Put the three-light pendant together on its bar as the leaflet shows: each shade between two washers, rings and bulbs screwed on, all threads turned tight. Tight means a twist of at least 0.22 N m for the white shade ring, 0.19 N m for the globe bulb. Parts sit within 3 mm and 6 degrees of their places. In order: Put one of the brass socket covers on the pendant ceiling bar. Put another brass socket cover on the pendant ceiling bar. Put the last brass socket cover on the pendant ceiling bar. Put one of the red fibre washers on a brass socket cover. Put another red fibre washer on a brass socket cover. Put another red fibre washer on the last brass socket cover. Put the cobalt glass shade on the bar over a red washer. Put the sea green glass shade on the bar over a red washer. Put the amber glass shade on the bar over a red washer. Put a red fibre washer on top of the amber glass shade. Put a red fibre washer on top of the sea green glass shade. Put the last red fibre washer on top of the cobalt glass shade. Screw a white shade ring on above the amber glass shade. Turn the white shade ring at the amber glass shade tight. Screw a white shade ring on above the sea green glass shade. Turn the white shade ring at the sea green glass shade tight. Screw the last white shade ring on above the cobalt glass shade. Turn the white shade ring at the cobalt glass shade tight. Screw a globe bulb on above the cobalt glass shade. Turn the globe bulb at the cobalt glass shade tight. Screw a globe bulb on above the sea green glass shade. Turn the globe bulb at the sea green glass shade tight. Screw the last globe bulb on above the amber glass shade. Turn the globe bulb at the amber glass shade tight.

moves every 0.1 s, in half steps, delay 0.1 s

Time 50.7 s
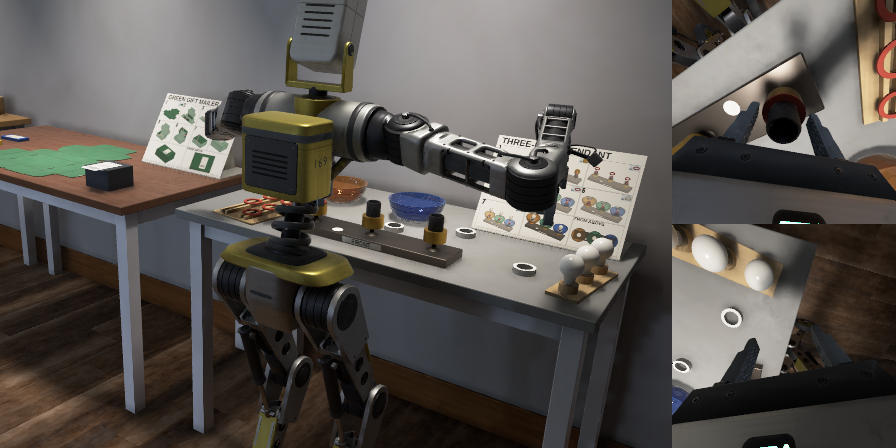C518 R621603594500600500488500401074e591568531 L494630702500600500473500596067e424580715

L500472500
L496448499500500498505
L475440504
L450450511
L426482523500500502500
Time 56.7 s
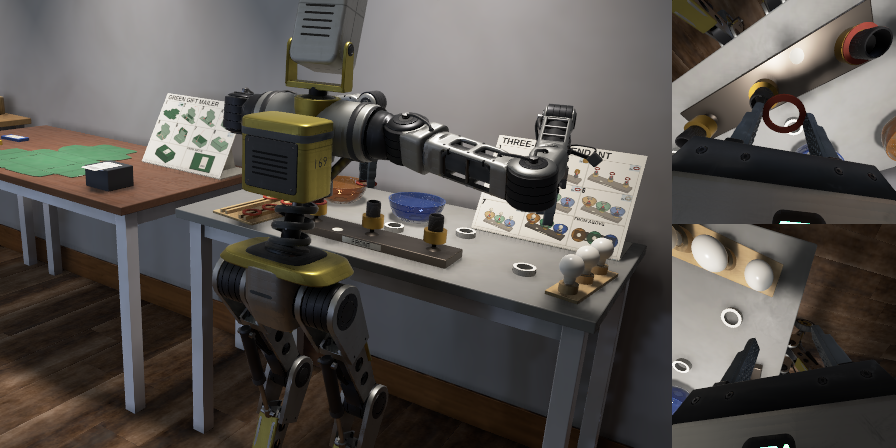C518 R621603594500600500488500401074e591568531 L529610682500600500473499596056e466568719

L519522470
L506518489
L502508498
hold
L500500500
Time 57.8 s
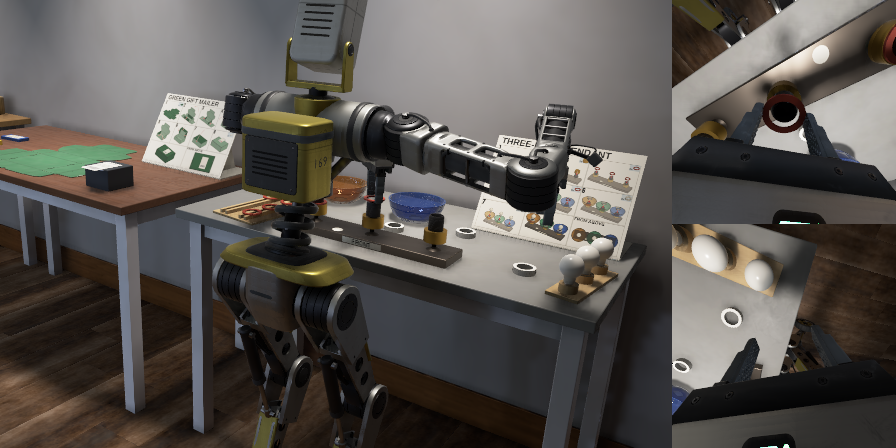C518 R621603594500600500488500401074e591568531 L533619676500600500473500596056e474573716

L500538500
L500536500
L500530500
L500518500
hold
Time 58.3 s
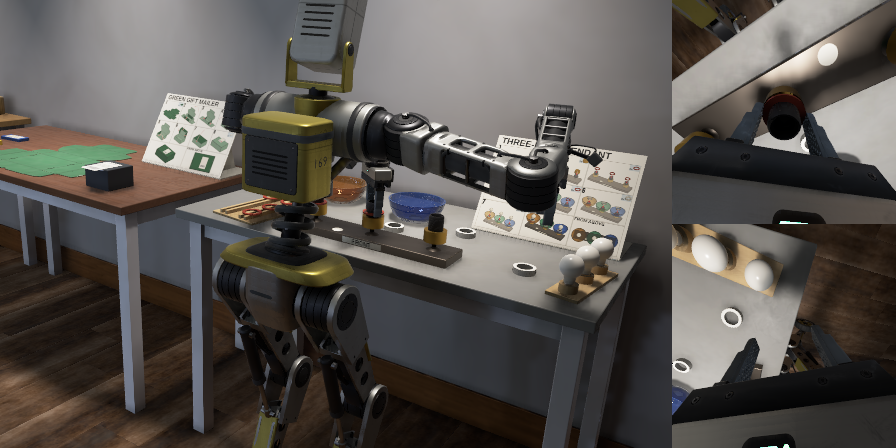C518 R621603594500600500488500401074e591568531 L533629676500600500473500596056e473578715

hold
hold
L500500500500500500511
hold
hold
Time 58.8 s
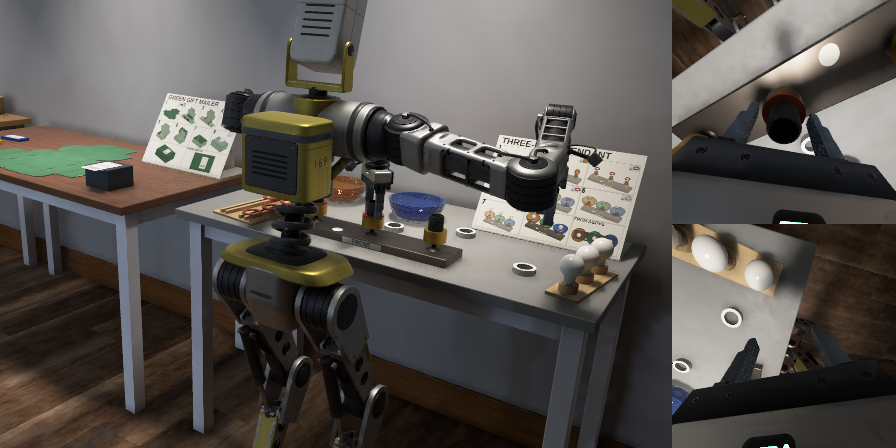C518 R621603594500600500488500401074e591568531 L533630676500600500473500596067e473579715

hold
L500486500
L500460500
L497438508500500500505
L489424519
L478436541
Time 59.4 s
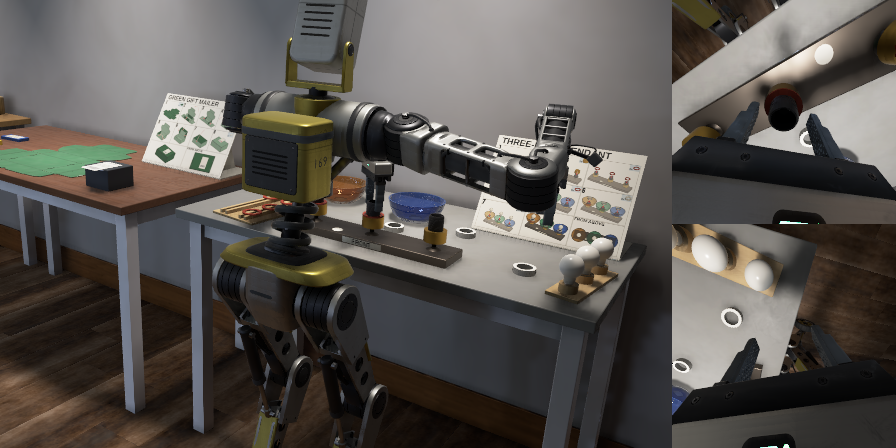C518 R621603594500600500488500401074e591568531 L533622677500600500473500596072e473575716

L463470567e440476519
L453502584e420490518
L450520589
L448526587
L447526585
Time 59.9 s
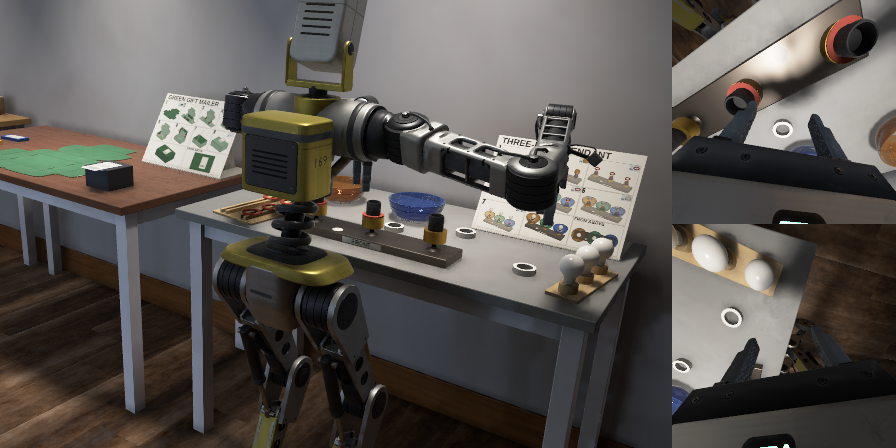C518 R621603594500600500488500401074e591568531 L523616695500600500473500596072e456570721

L443526582
L439526582
L437526579
L434526577
L430524572
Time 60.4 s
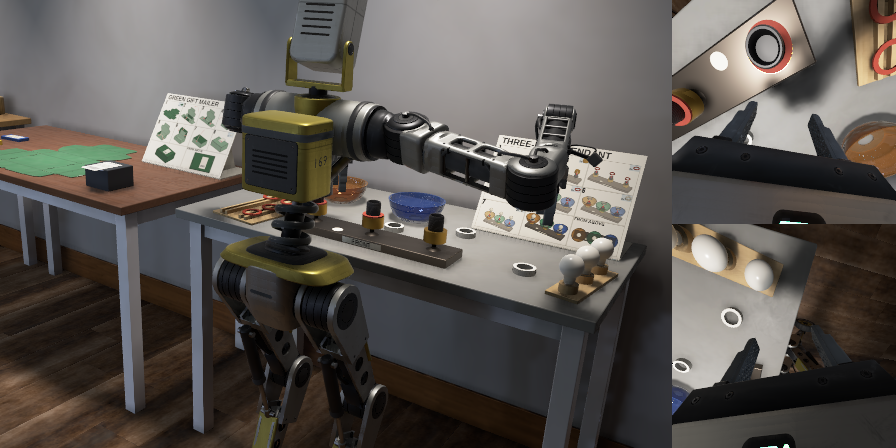C518 R621603594500600500488500401074e591568531 L507623717500600500473500596072e435572720

L429524570
L427526568e442492481
L423526565e444490479
L422524561
L422524559
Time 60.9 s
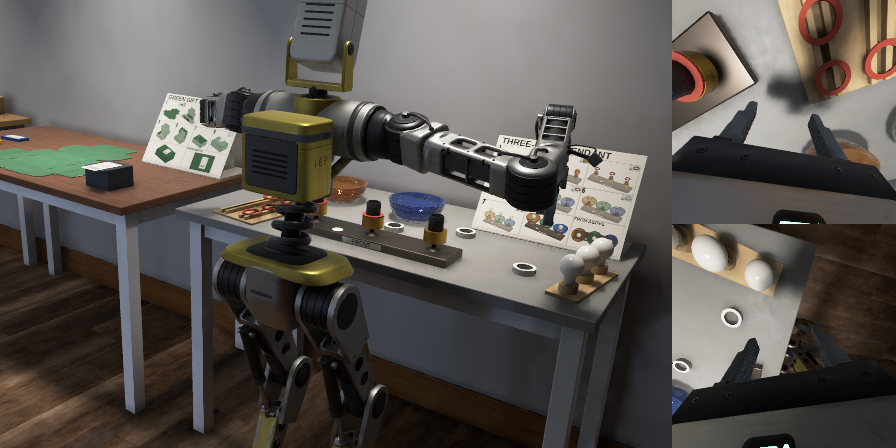C518 R621603594500600500488500401074e591568531 L488630736500600500473500596072e419571715

L434520551
L452516537
L474508522
hold
L498500500
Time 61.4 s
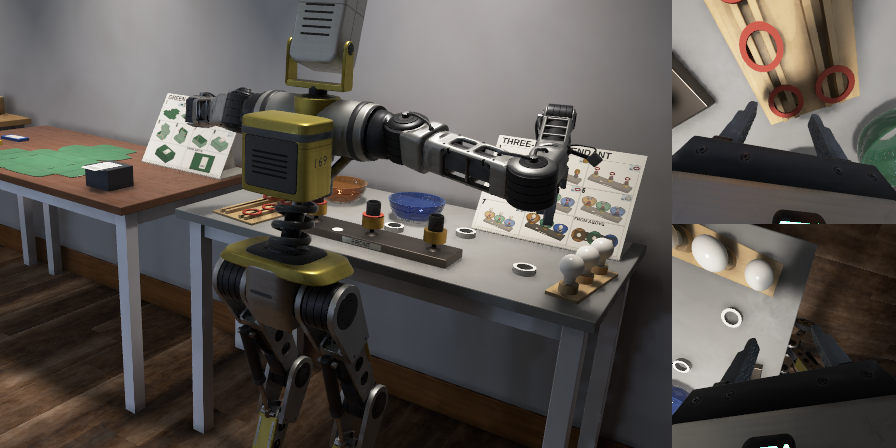C518 R621603594500600500488500401074e591568531 L472634748500600500473500596072e411571711

hold
hold
L500524500
L500544500
L500548500
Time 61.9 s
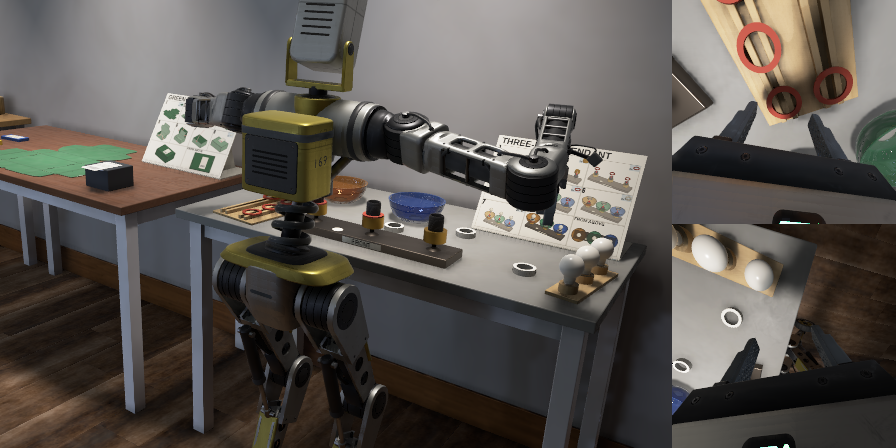C518 R621603594500600500488500401074e591568531 L472635748500600500473500596072e411571711

L500538502
L500522500
L502508498
hold
L500500500500500500478
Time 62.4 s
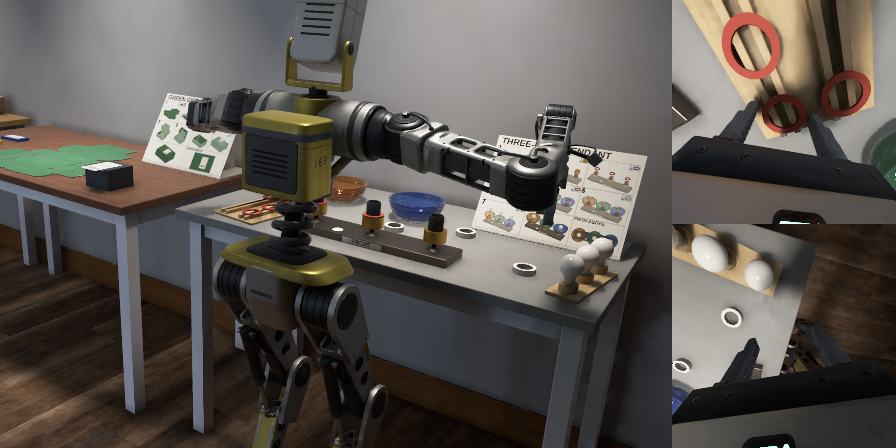C518 R621603594500600500488500401074e591568531 L472644748500600500473500596072e412574711

hold
hold
hold
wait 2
L507476497500500500490
L518452489
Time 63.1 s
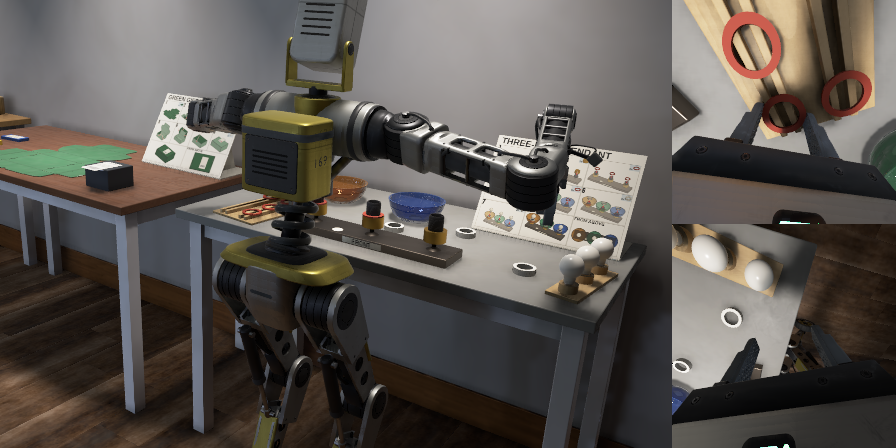C518 R621603594500600500488500401074e591568531 L472645748500600500473500596057e412574711

L545446470
L570454454e532490519
L583466446
L587474445
L588480443
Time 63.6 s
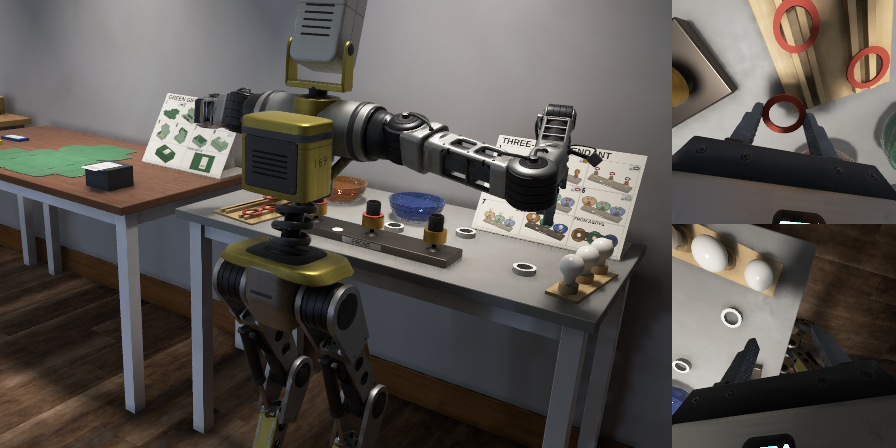C518 R621603594500600500488500401074e591568531 L483633741500600500473500596057e418572714

L588482443
L590484441
L590486441e580502516
L590486443e583496513
L588484443
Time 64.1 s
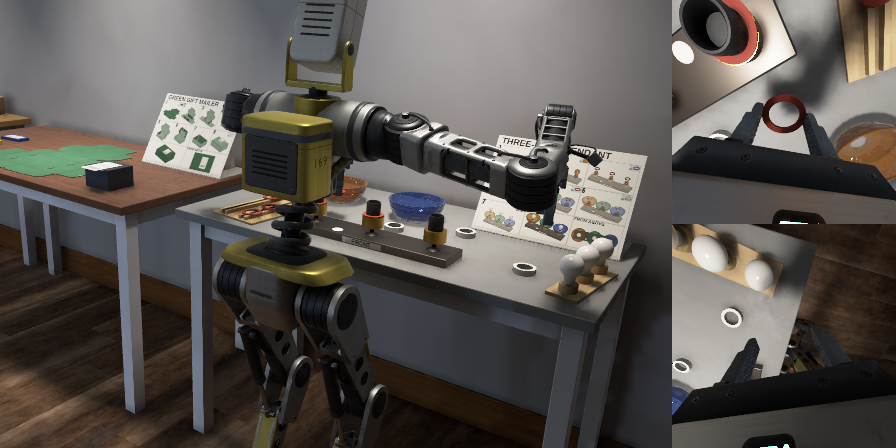C518 R621603594500600500488500401074e591568531 L510628723500600500473500596057e438574720

L588484441
L588484441
L586484438
L583484436
L581484431
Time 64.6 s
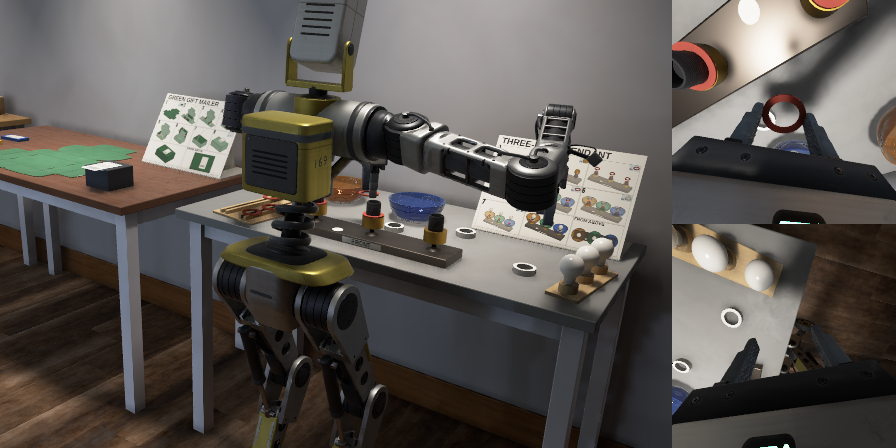C518 R621603594500600500488500401074e591568531 L534624707500600500473500596057e463574719

L580484429
L576484427e586488465
L572486424e581488460
L567486419e578486455
L563484417
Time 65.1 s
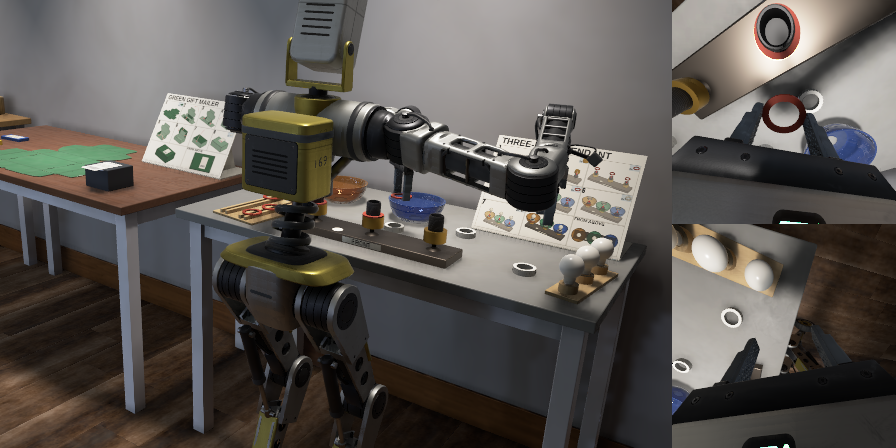C518 R621603594500600500488500401074e591568531 L555619687500600500473500596057e487572710

L554484411
L547484406
L537486402
L531488406
L521490426
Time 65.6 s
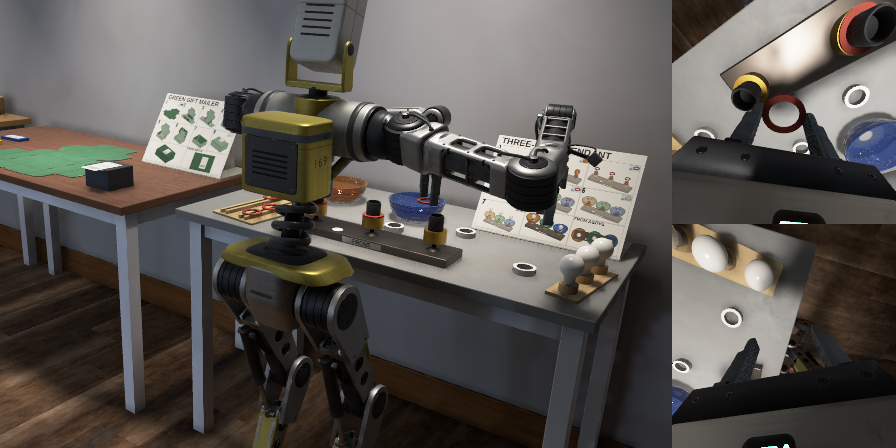C518 R621603594500600500488500401074e591568531 L568615662500600500473500596057e505569695

L513492451
L506496477
hold
hold
hold
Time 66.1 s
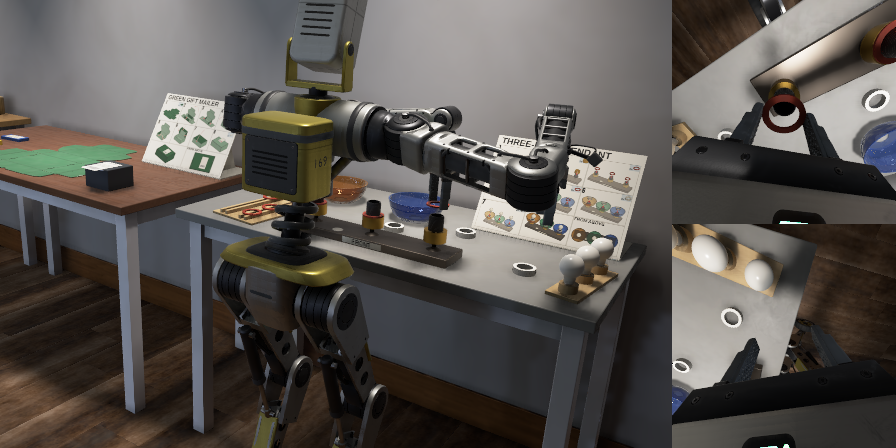C518 R621603594500600500488500401074e591568531 L572614651500600500473500596057e510568688

L500518500
L500536500
L502538502
L500534500
L500536500
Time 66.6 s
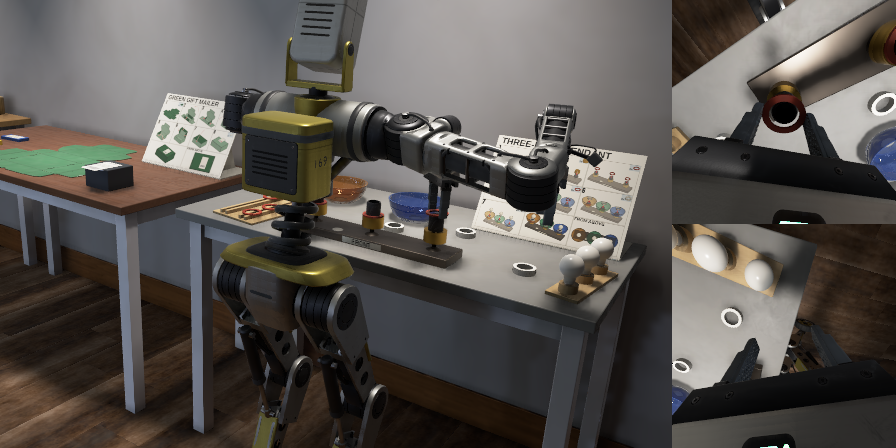C518 R621603594500600500488500401074e591568531 L572620651500600500473500596057e510571688

L500538500
L500536500
L500530500
L500518500
hold
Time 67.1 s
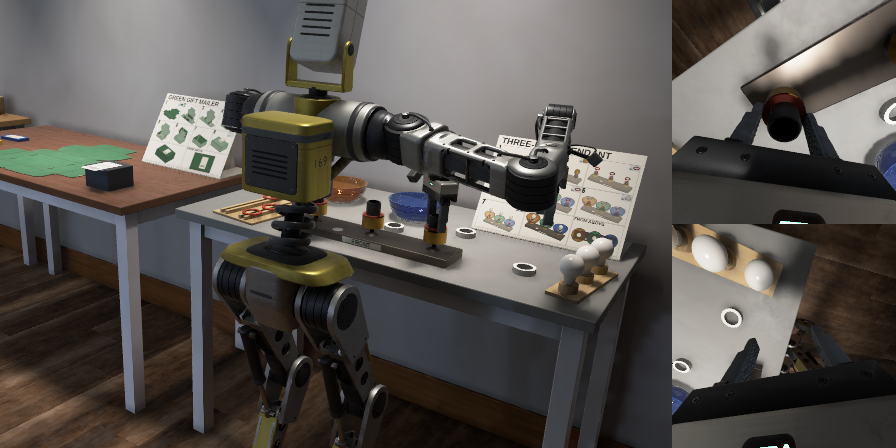C518 R621603594500600500488500401074e591568531 L572629651500600500473500596057e509576687

hold
L500500500
R499500504500500500466 L500500500500500500510
R492504525502498500500
R482510552502494500500 L500496500
R474516577504490499500 L500472500e501480504
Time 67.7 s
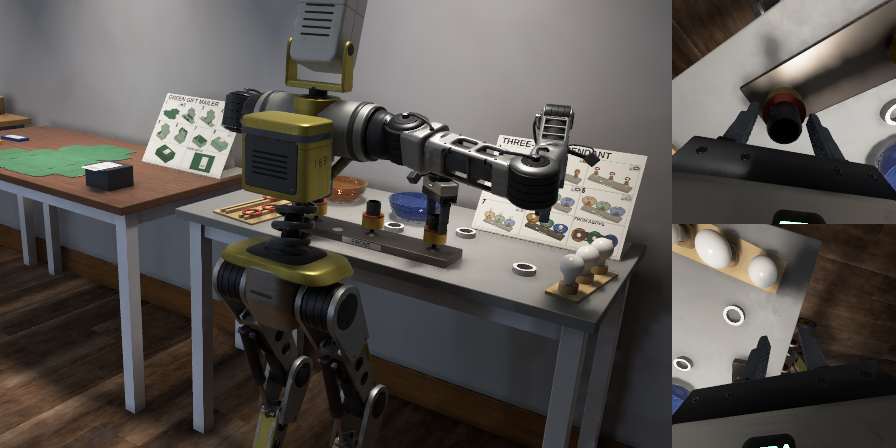C518 R619603598500600501489501401040e592567532 L572630651500600500473500596067e509577687

R467520594506488499500 L496446501e500466510
R466520602508488499500 L478434511
R466520602508488501500 L454438523
R464518602506488501500 L428456536
R464518604506488499500 L411476543
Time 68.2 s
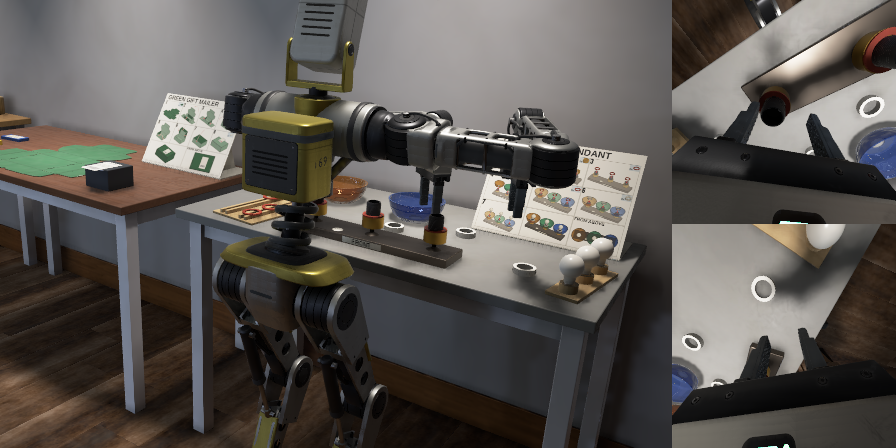C518 R611609624500600506500506400040e604561546 L565615654501600500473500596067e507570693

R466520604508486499500 L404488548e422492573
R466520602508486501500 L402492548e416476570
R466520602508488501500 L400494547e412484561
R464520602508488501500 L400494547e407494555
R466518604508488501500e509486599 L400494547e404498544
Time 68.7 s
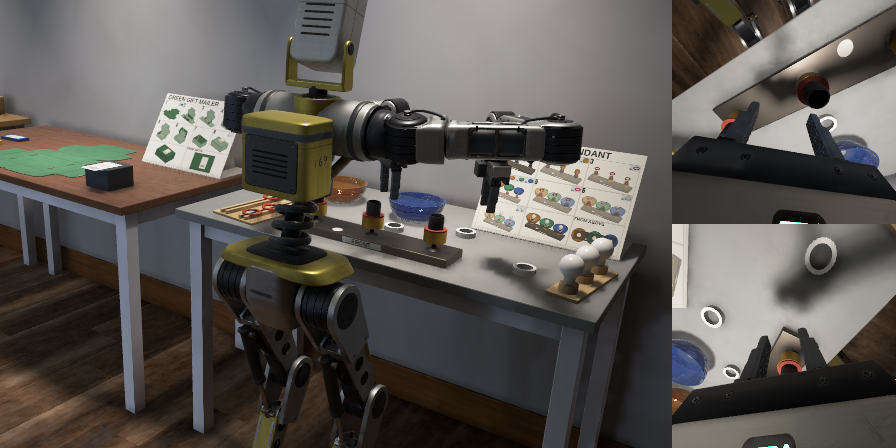C518 R602614651498599512512512401040e614556571 L539612667501600500473500596067e486568711

R466518602508488501500 L400494547
R466516602508488499500 L402492548
R464520602508486501500 L402494548
R466520604508486501500 L402494548
R466520602508488501500 L400494547
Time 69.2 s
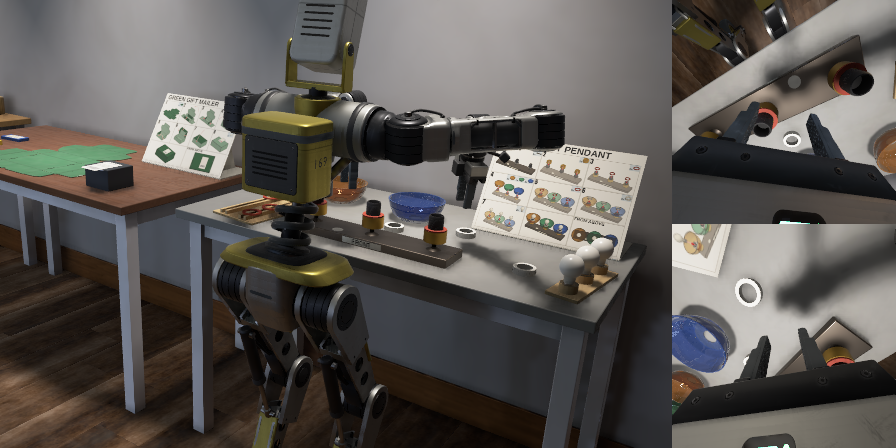C518 R592620679495598517524518404040e615555598 L512610680501600500473500596067e457567721

R466518602508488501500 L400492547
R466518602508488501500 L402492548
R466518602508488501500 L402494548
R469518594506488501500 L402494548
R477514573506490501500 L402492546
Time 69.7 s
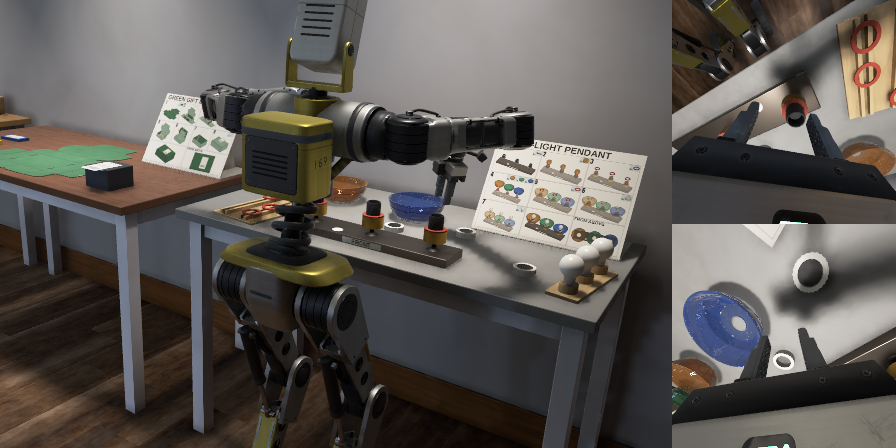C518 R583625706492597522534523409040e606559623 L486608693501600500473500596067e421566716

R484508550506494501500 L402492546
R494504525 L402492546
R499500508 L402492548
R502500500500500500500 L402492548
L404492548
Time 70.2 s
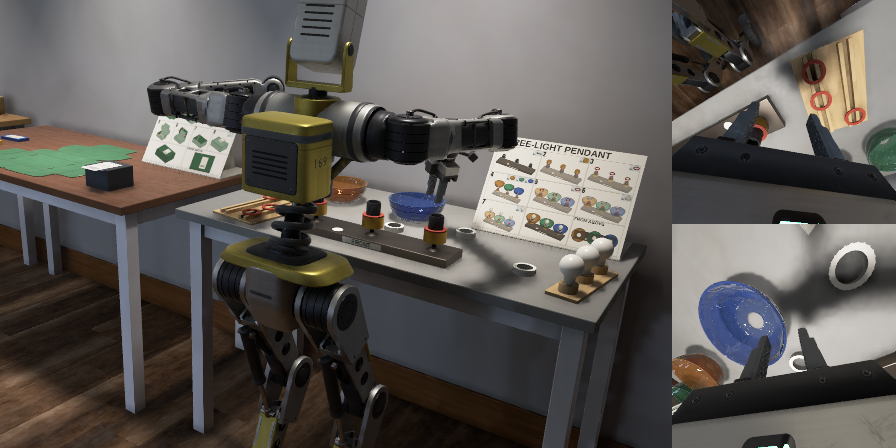C518 R579627716490597524537526411040e600562633 L462606704501600500473500596067e391560694

L404492548
L402492548
L402492546
L408494545e483494453
L430496536
